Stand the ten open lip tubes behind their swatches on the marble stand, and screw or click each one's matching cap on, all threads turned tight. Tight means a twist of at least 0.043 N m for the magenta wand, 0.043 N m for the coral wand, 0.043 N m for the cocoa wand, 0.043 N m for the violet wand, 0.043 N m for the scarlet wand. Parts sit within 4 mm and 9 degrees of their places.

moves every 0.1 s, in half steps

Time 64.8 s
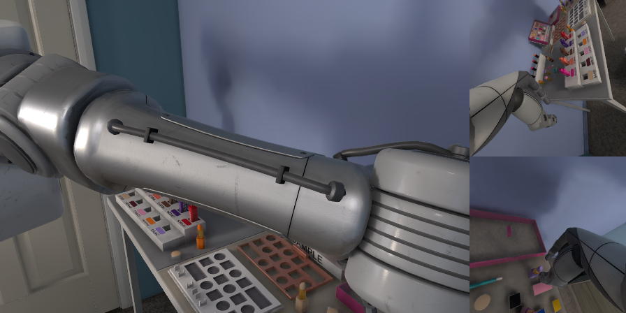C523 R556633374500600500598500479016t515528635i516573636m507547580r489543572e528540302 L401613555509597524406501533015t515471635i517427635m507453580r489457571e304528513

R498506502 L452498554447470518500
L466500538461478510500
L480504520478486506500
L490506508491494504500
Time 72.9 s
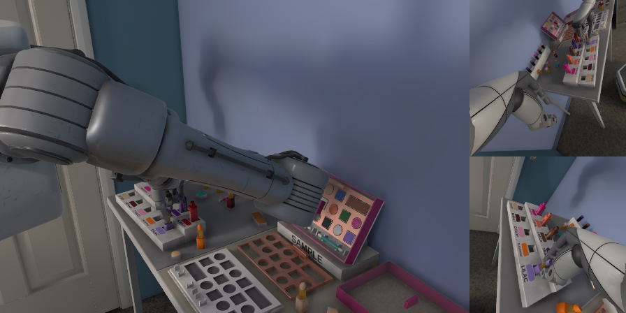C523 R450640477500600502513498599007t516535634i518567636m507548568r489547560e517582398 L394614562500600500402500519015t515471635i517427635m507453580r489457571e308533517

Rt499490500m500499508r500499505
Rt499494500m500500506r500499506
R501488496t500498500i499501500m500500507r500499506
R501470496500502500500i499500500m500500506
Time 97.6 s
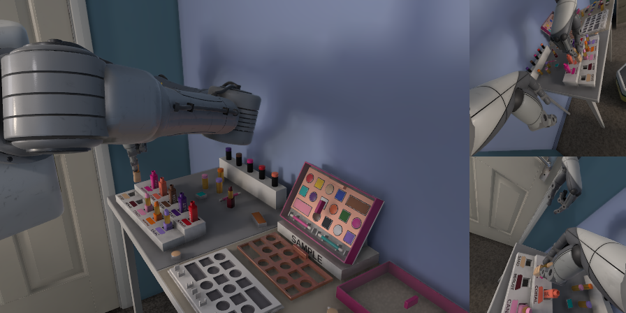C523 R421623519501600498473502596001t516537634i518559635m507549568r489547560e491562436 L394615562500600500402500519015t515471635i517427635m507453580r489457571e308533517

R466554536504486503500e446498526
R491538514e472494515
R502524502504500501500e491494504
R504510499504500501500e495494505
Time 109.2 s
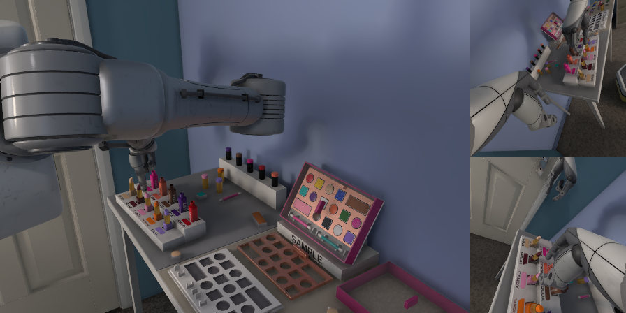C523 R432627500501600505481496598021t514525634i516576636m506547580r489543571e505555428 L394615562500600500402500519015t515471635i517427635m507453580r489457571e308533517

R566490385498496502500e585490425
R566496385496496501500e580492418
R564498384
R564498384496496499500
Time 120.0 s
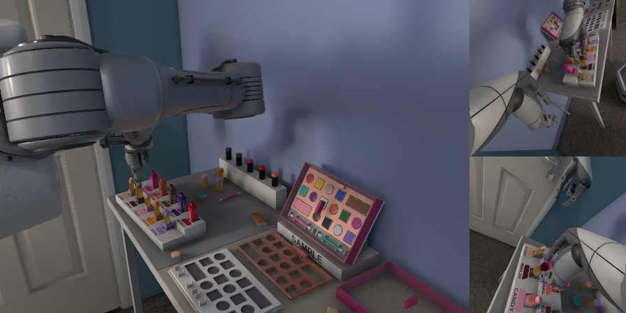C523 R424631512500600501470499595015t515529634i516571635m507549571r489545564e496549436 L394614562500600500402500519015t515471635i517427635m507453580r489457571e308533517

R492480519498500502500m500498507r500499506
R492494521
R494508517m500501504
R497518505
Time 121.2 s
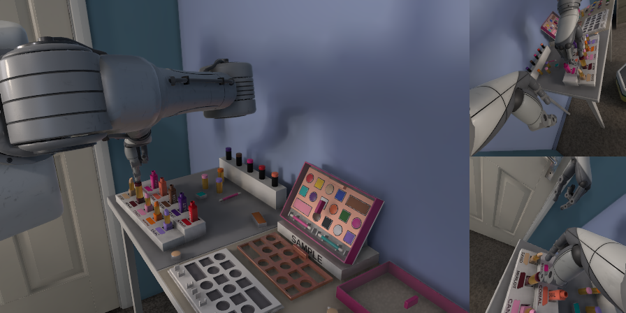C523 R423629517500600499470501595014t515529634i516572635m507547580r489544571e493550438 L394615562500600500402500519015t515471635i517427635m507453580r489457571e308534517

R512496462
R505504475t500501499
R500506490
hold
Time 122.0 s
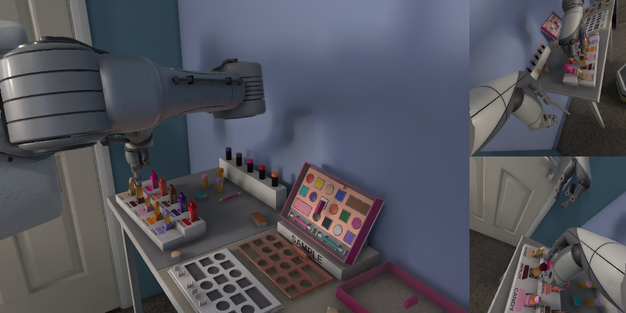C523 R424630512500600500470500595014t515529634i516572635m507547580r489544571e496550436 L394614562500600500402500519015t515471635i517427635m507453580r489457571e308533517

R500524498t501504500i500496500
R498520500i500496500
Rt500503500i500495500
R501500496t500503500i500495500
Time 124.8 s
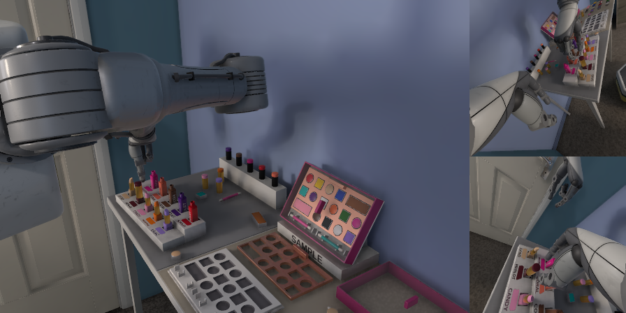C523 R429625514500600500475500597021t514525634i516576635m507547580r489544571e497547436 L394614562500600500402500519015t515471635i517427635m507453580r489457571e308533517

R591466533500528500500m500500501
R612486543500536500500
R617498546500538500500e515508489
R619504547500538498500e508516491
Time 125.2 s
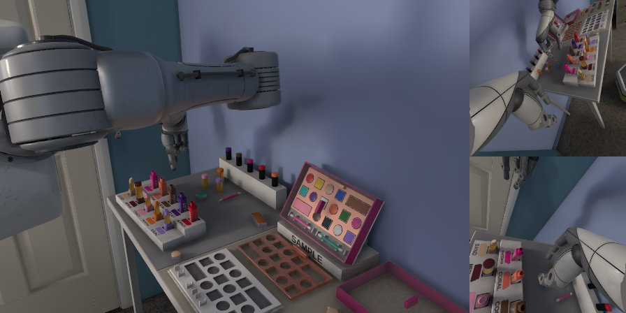C523 R453622524499600499502501600021t514525634i516576635m507547580r489544571e503544433 L394614562500600500402500519015t515471635i517427635m507453580r489457571e308533517

R618514544500538498500e501514496
R614522544500538498500e489520504
R600538539502532498500
R580550530502526498500
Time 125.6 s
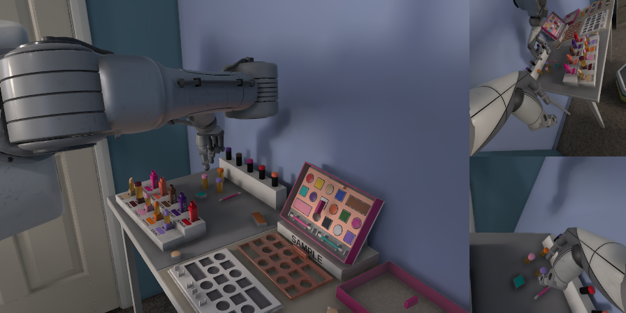C523 R474628533499600499525501597021t514525634i516576635m507547580r489544571e502549432 L394614562500600500402500519015t515471635i517427635m507453580r489457571e308533517

R550548516502516498500
R520538504502508498500
R504522499
R498510498
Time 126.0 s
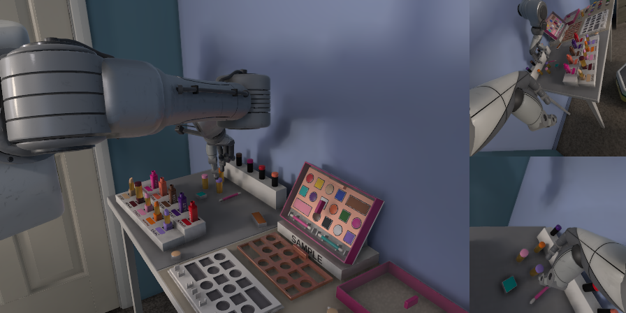C523 R481636535500600500533500594021t514525634i516576635m507547580r489544571e499554433 L394614562500600500402500519015t515471635i517427635m507453580r489457571e308533517

hold
hold
hold
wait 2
R497496495
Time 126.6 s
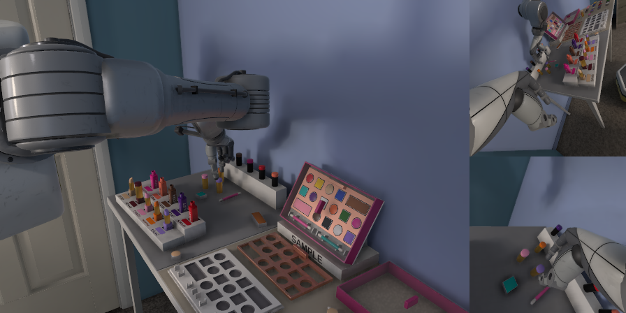C523 R481637536500600500533500595021t514525634i516576635m507547580r489544571e498554433 L394614562500600500402500519015t515471635i517427635m507453580r489457571e308533517

hold
hold
hold
R499514496t500503500i500496500
R499530496t501505500i500495500
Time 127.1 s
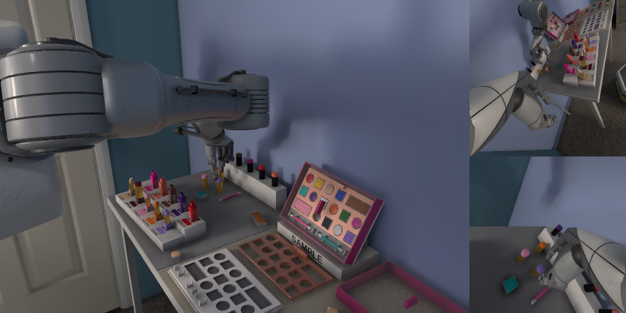C523 R480638535500600500533500595020t514525634i516576635m507547580r489544571e498555434 L394614562500600500402500519015t515471635i517427635m507453580r489457571e308533517

R499530496i500495500
R499522496t501504500i500495500
R499514496t500504500i500495500
Ri500495500
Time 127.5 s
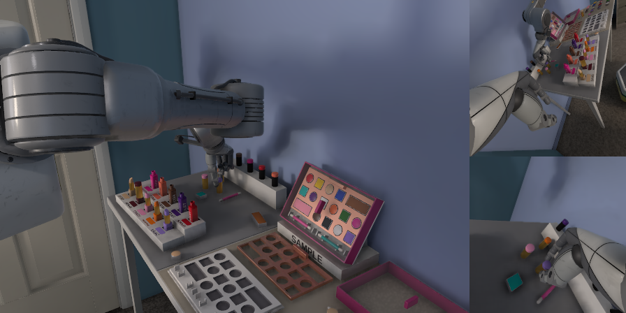C523 R480643535500600500533500595012t515530634i516571636m507547580r489544571e496559434 L394614562500600500402500519015t515471635i517427635m507453580r489457571e308533517

Rt500503500i500494500
Rt501504500i501494500
Ri501494500
R500494498t500504499i501495498
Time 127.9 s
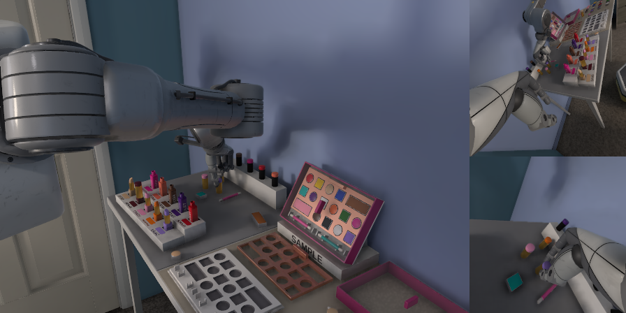C523 R480644535500600500533500595007t516533635i517565636m507547580r489544571e496559434 L394614562500600500402500519015t515471635i517427635m507453580r489457571e308533517

R500482498t501510497i502490496m500500497r500500498
R499462496t502517494i503484493r500500497
R496428489500498500500t501518494m500500496r500500497
R490400480500496500500t502517494i502484494m500500497r500500497
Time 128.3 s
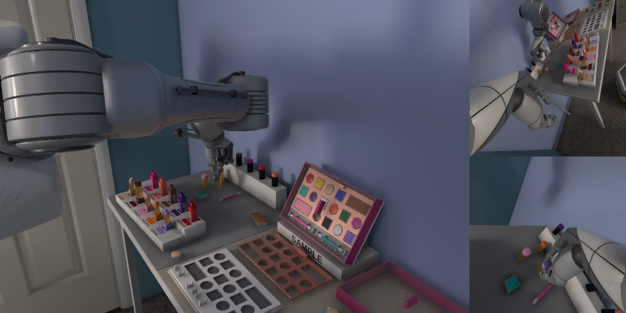C523 R480636535500600500532500595005t516534634i518564635m507547577r489544568e499553433 L394615562500600500402500519015t515471635i517427635m507453580r489457571e308533517

R480390457500490500500t502517495m500500497r500500497
R467396432498484500500t502516495m500500497r500500497
R453420409498478502500t502517495m500500497r500501497e560450457
R444446393498472502500t502517495m500500497r500501497
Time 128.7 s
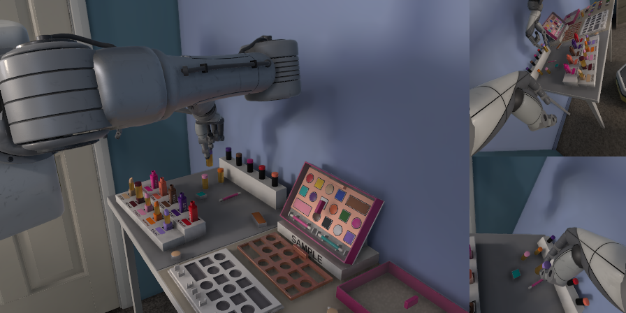C523 R473615522501600501521499598005t516534634i517564635m507547574r489544565e513538426 L394614562500600500402500519015t515471635i517427635m507453580r489457571e308533517

R440468384498470502500t502517495m500500497r500501497
R439484379498470502500t502517495m500500497r500501497
R435500377498470502500t502517495m500500497
R437512377496468501500
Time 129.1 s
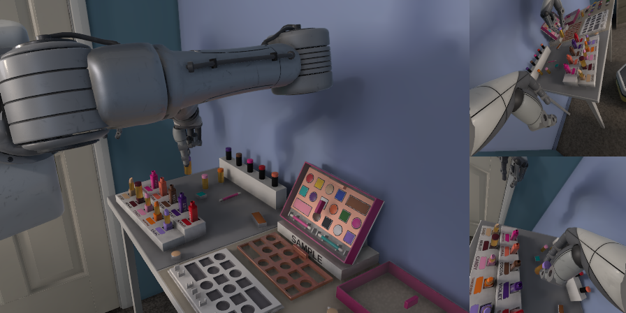C523 R460611497501600502499498600005t516534634i517564635m507547570r489546561e523533415 L394614562500600500402500519015t515471635i517427635m507453580r489457571e308533517

R442526386496470501500t502517495m500501498r500501499
R450538404498476502500
R468540436498484502500
R484534468
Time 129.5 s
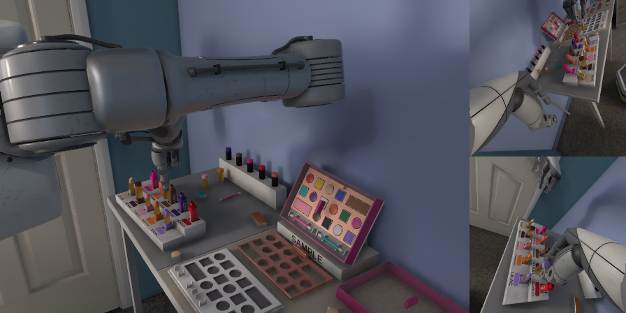C523 R450618478500600501482499598006t516534634i517564635m507548568r489547560e526538411 L394614562500600500402500519015t515471635i517427635m507453580r489457571e308533517

R494522489
R499512496
hold
hold
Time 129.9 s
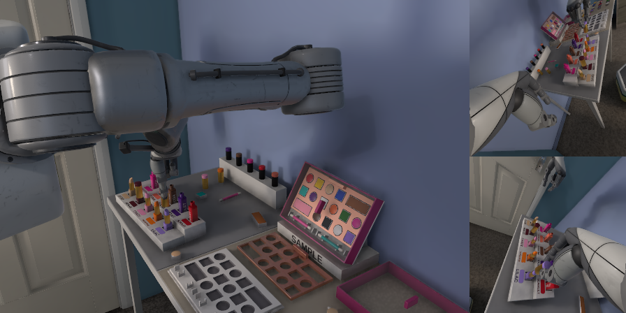C523 R449621477500600500481500598006t516534634i517564635m507548568r489547560e526541411 L394614562500600500402500519015t515471635i517427635m507453580r489457571e308533517

hold
R499504496500500498500
R498510498
R498514498
R499518496
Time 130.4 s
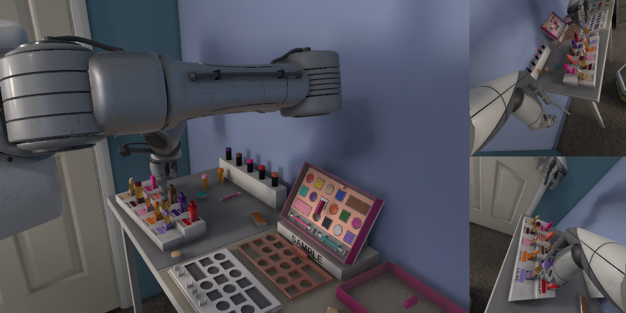C523 R449623477501600500481500598006t516534634i517564635m507548568r489547560e525542411 L394614562500600500402500519015t515471635i517427635m507453580r489457571e308533517

R499520496
R501522496
R500524498
R500526498
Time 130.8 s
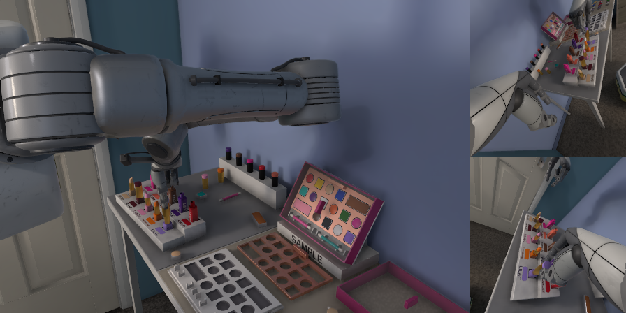C523 R449629477501600500481500598006t516534634i517564635m507548568r489547560e525546411 L394614562500600500402500519015t515471635i517427635m507453580r489457571e308533517

R500516498
hold
R499498496
hold
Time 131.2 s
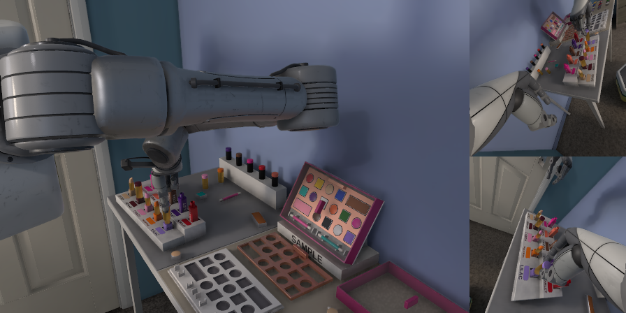C523 R449631477501600500481500598006t516534634i517564635m507548568r489547560e524548411 L394614562500600500402500519015t515471635i517427635m507453580r489457571e308533517

hold
hold
R500508498500498500500t501511497i501491497
R501514496t500502500i500498500
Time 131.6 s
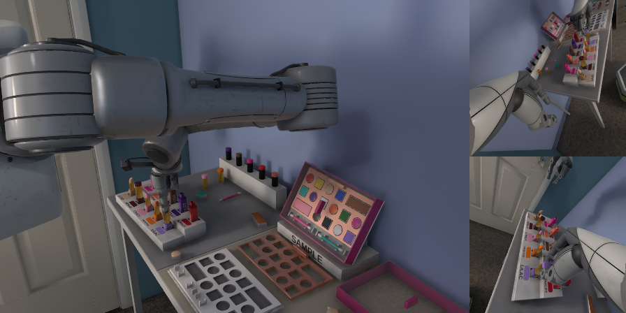C523 R449632477501600500481500598006t516534634i517564635m507548568r489547560e524548411 L394614562500600500402500519015t515471635i517427635m507453580r489457571e308533517

R499510496500498500500t500499500i500501500
hold
Rt500499499i500500499
Rt500499500i500501500
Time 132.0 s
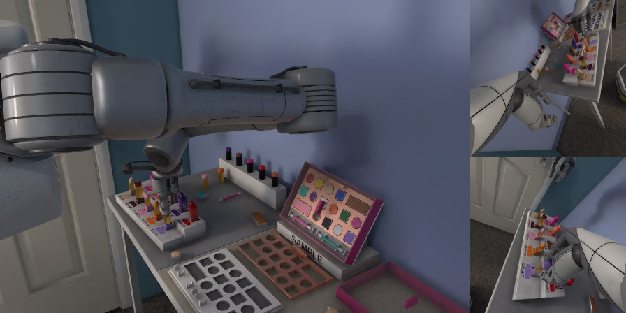C523 R449633476501600500480500598009t516532634i517566635m507548568r489547560e524549411 L394614562500600500402500519015t515471635i517427635m507453580r489457571e308533517

R500498498t500496500i500504500
R500496498i500505500
R501486496500502500500t500498500m500500502r500499502
R501476496i499503500m500498504r500499506
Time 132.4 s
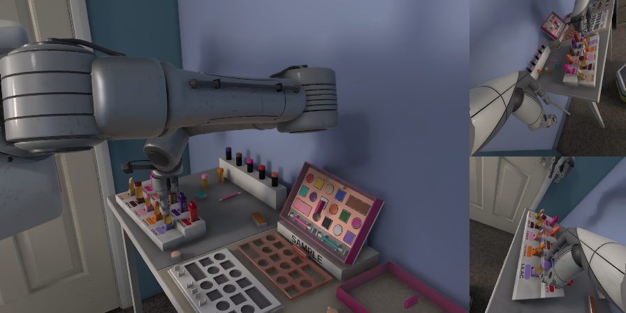C523 R449632477501600500480501598014t515529634i517570635m507548568r489546560e524548411 L394614562500600500402500519015t515471635i517427635m507453580r489457571e308533517

R499472506500502500500m500499508r500499507
R496476518m500499505r500499506
R494488521r500499505
R494502521502500502500m500500502r500498504
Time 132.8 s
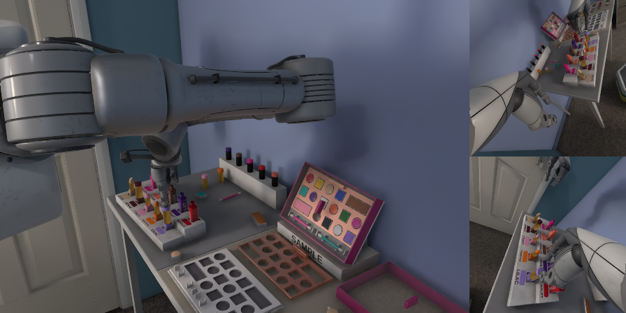C523 R449628480501600499481501598014t515529634i516572635m507547575r489545568e523545413 L394614562500600500402500519015t515471635i517427635m507453580r489457571e308533517

R498514512
R500520502m500500502
R501522496m500500502r500500501
R503528495m500500502
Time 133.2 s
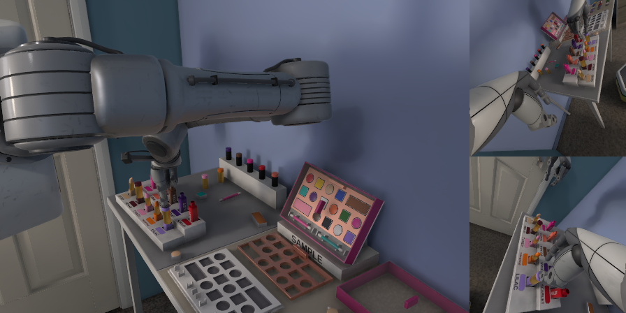C523 R448629482500600500481500598013t515530633i516572635m507547577r489543571e522546414 L394614562500600500402500519015t515471635i517427635m507453580r489457571e308533517

R505528497m500500502
R504524499t499497502m500500502
R504508499502500498500t499495502m500501502
R505492495t499495503
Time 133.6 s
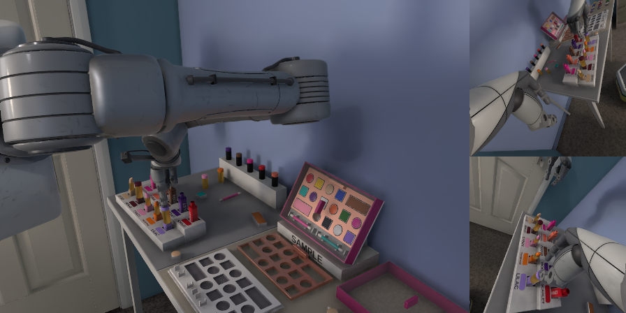C523 R448629482500600499481501598013t515530634i516572635m507546579r489543571e522546415 L394615562500600500402500519015t515471635i517427635m507453580r489457571e308534517

R507490477t499496502
R508494461t500499501
R505500466t500501499
R501504484
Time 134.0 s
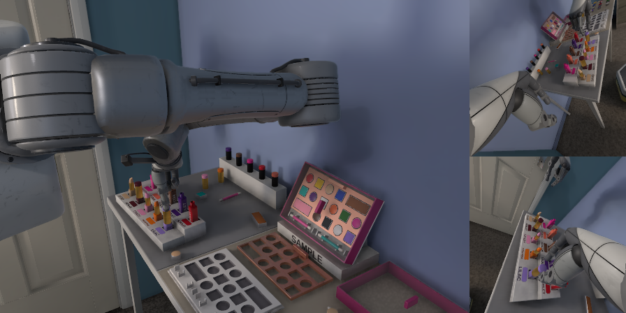C523 R449629477500600500481500598016t515527635i516572635m507547580r489543571e525546411 L394615562500600500402500519015t515471635i517427635m507453580r489457571e308533517

R501506494t500502499
hold
hold
hold
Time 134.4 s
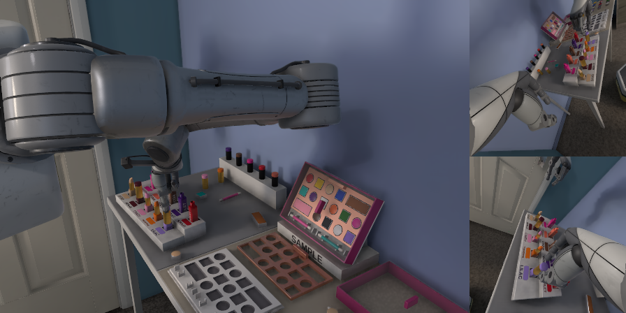C523 R449630476500600500481500598014t515529634i516572635m507547580r489543571e525547410 L394615562500600500402500519015t515471635i517427635m507453580r489457571e308533517

hold
hold
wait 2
R500500498
hold
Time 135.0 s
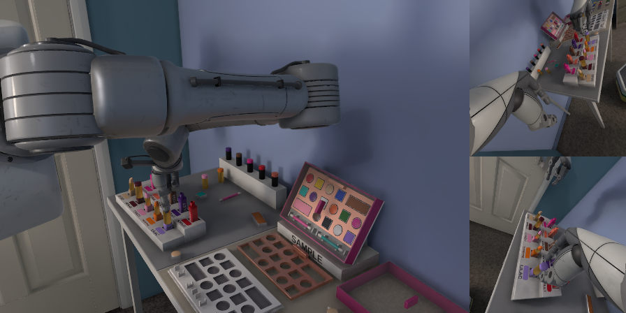C523 R449630476500600500481500598014t515529634i516572635m507547580r489543571e525547410 L394614562500600500402500519015t515471635i517427635m507453580r489457571e308533517

hold
hold
R500512500t501503500i500497500
R500526502t501505500i500496500
R500520500i500496500
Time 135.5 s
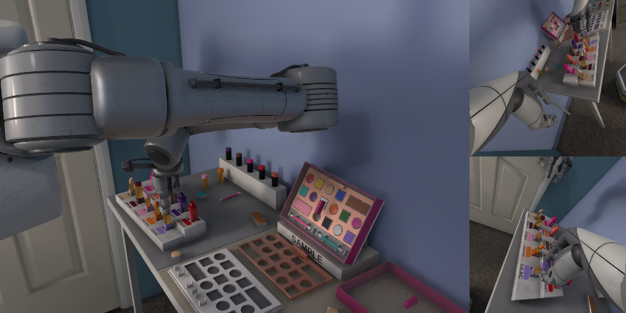C523 R450632477500600500481500598012t515530634i516571635m507547580r489543571e524549411 L394614562500600500402500519015t515471635i517427635m507453580r489457571e308533517

Rt500504500i500495500
Rt501504500i501496500
Rt500502500i500497500
Rt500505498i500496498r500500499
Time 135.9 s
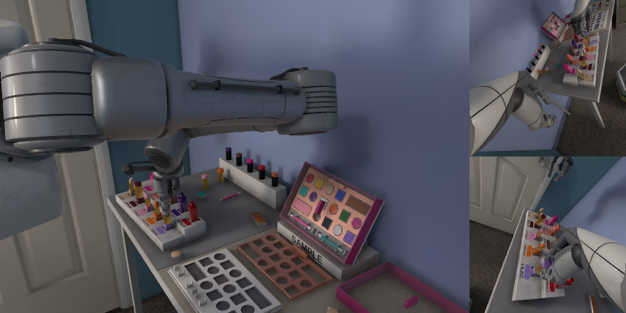C523 R450634477500600500481500598007t516534635i517567636m507547580r489543571e524549411 L394614562500600500402500519015t515471635i517427635m507453580r489457571e308533517

Rt501510497i501490497m500500497r500500497
R500494498t501514495i502486495
R499488496t501513496i502487496m500500496r500500497
R499490496t501514496i502487496m500500497r500500497
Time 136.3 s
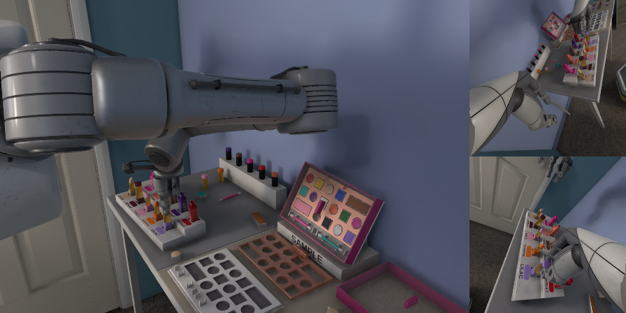C523 R450633477500600500481500598005t516536634i517566635m507548577r489543568e524549411 L394614562500600500402500519015t515471635i517427635m507453580r489457571e308533517

Rt501513496m500500497r500500497
Rt501513496m500500497r500500497
Rt501513496m500500497r500501497
Rt501510497i502490497r500500498
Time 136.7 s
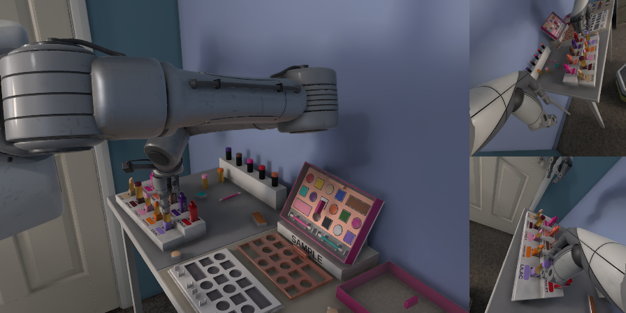C523 R450632477500600500481500598005t516536634i517566635m507548574r489543565e524548411 L394614562500600500402500519015t515471635i517427635m507453580r489457571e308533517

R500504498500498500500t500503499i500497499m500500501r500500501
R500508498t500499500i500501500m500500502
R501506496500498500500
Rt500499500i500501500
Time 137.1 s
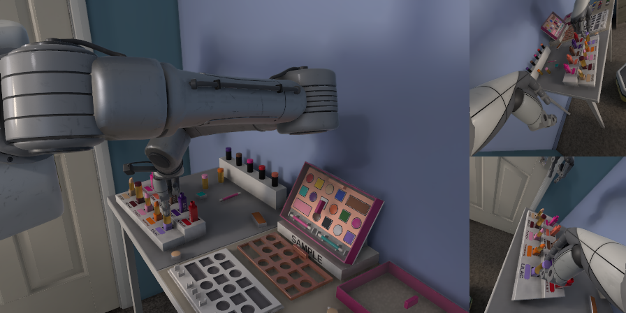C523 R450634477500600500480500598007t516534634i517568635m507548574r489544565e524549411 L394614562500600500402500519015t515471635i517427635m507453580r489457571e308533517

hold
R498498498t500497500i500503500
Rt499493500i500506500m500500502r500500502
Rt499492500i500507500r500500504
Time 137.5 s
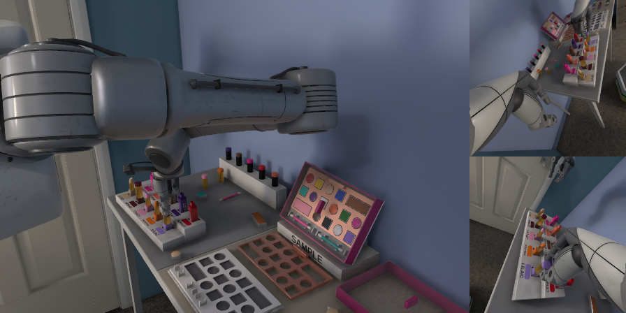C523 R450634477500600500480500598010t516532634i517569635m507548575r489544566e524549411 L394614562500600500402500519015t515471635i517427635m507453580r489457571e308533517

Rm499500502r500500504
R500496498i499503500m499500502r500500503e500504498
R500478498500502500500m499500502r500500502
R504458493500506500500m500500502
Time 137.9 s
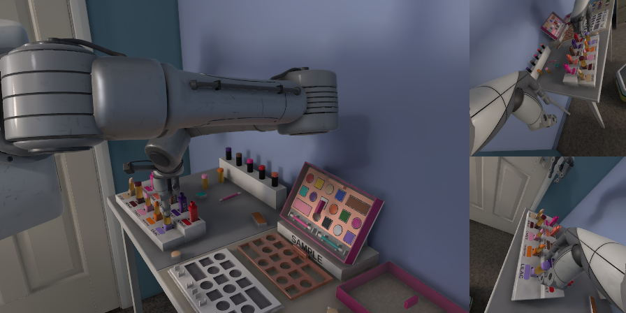C523 R450632477500600500480500598020t514526634i516576635m507548578r489544570e524549410 L394614562500600500402500519015t515471635i517427635m507453580r489457571e308533517

R526450473500514500500m500500502r500500501
R551454449500522500500
R574470427500532500500m500499501
R589484414500540500500
